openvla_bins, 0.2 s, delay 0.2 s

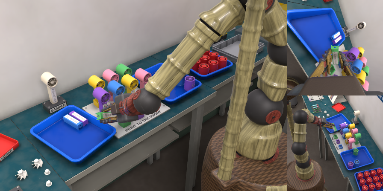R -137 72 1206, -53 20 82, -16 -98 13, 24. Base. Camera 1660, -1 -82 -58

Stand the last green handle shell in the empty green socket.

142 121 134 102 128 192 38 128 128 128
